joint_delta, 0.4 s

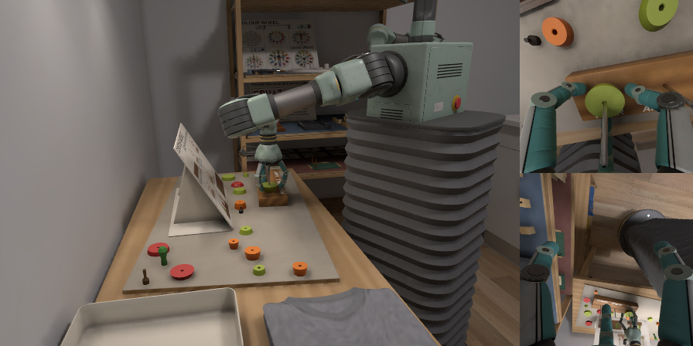R joints 110 59 -87 131 -111 121 82, 349 -261 1137, 0 0 -100, -64 77 0, 142, tips 0 -82 147, 71 41 147, -71 41 147. L joints 62 59 -82 121 -142 100 15, 387 285 875, 0 0 -100, 96 -28 0, 65, tips 0 39 147, 35 -21 146, -36 -21 146. Torso joints 427. Base. Camera -546 1075 1306, 74 -60 -30, -63 -77 -3

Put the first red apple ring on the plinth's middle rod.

L523507505515513523494501t500502500i500500500m499499500 B500500500
